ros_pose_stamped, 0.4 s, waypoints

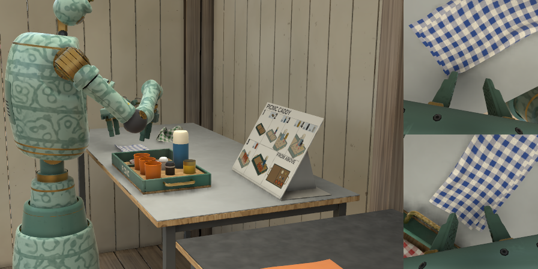R 399 10 83, -14 12 -98, 65 76 0, 45. L 305 185 76, 13 -12 -98, -65 -76 1, 44. Base. Camera -256 -2318 556, 36 91 -19, 93 -37 0
right_pose: {position: {x: 0.3990, y: 0.0103, z: 0.0833}, orientation: {x: -0.342, y: -0.935, z: -0.032, w: 0.085}}
right_gripper: {position: 0.0451}
left_pose: {position: {x: 0.3052, y: 0.1852, z: 0.0760}, orientation: {x: 0.934, y: -0.346, z: 0.080, w: 0.033}}
left_gripper: {position: 0.0443}
base: {forward: 0.0000, left: 0.0000, turn_left: 0.000}

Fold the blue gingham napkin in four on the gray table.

right_pose: {position: {x: 0.4326, y: 0.0679, z: 0.0679}, orientation: {x: -0.107, y: -0.989, z: -0.014, w: 0.099}}
left_pose: {position: {x: 0.3154, y: 0.1317, z: 0.0649}, orientation: {x: 0.990, y: -0.110, z: 0.093, w: 0.011}}
base: {forward: 0.0000, left: 0.0001, turn_left: 0.000}
